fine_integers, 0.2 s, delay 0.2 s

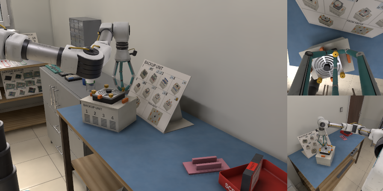R 615 -161 998, 0 0 -100, -33 -95 0, 15, tips 0 -13 199, 12 8 199, -12 8 198. Base. Camera -37 -1368 1463, 51 79 -35, 84 -54 1
61458,-16103,99794,30980,-5184,-47,1548,0,-1347,19878,1243,831,19867,-1167,772,19840,0,0,0

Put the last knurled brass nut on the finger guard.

61430,-16072,99678,31369,-1752,-65,1562,0,-1472,19880,1356,832,19870,-1281,769,19844,-2,1,0
